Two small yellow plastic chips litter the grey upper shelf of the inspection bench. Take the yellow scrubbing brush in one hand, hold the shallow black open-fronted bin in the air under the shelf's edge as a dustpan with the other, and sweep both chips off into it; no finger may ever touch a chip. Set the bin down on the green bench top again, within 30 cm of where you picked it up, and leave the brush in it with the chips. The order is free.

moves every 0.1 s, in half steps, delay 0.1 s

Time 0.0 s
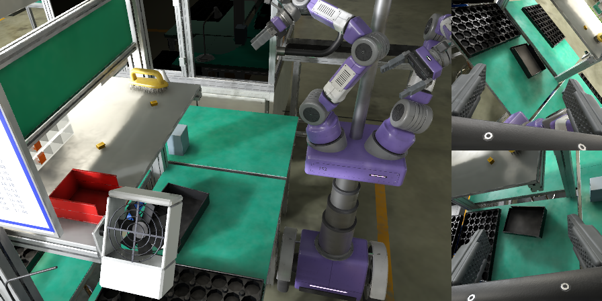C538 R516646595423562485503527596094e610634552 L615644511412546485465460585094e685634590

hold
R500504500 L500504500
R500514500e500514500 L500514500e500514500
R500528500e500530500 L500528500e500530500
R500540500e500542500 L500540500e500542500
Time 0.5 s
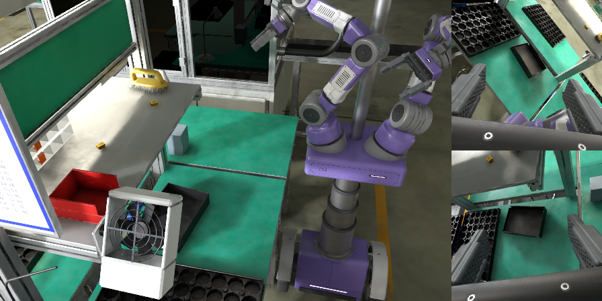C538 R516648595423562485503527596094e610635552 L615647511412546485465460585094e685635590

R500550500e502544500 L500550500e500544502
R500554500e504544499 L500552500e500544502
R500546500e502542500 L500546500e500542502
R500540500e500542500 L500542500e500542500
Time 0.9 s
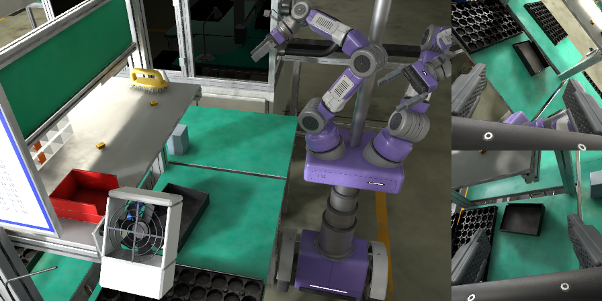C538 R516658595423562485503527596094e611644552 L615657511412546485465460585094e685644590

R500540500e498542500 L500540500e500542500
R500544500e500542500 L500542500e500542500
R500542500e500542500 L500542500e500542500
R500540500e500542500 L500542500e500542500
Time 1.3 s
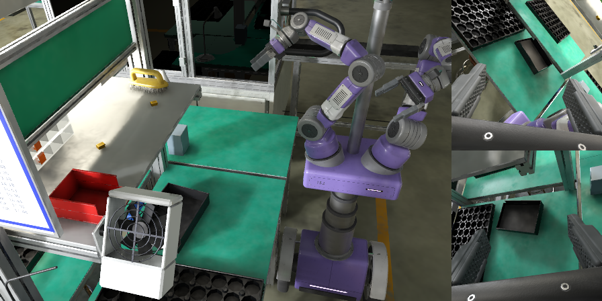C538 R516668595423562485503527596094e611653552 L615666511412546486465460585094e685653590

R500540500e498542500 L500540500e500542500
R500540500e500542500 L500540500e500542500
R500538500e498542500 L500538500e500542500
R500530500e496540501 L500530500e500540498
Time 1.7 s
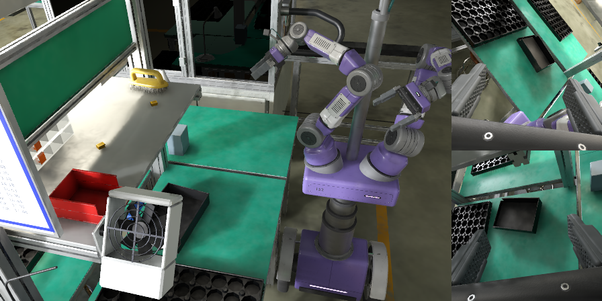C538 R516676595423562485503527596094e611662552 L615675511412546485465460585094e685662590

R500518500e496526501 L500518500e500526498
hold
hold
hold
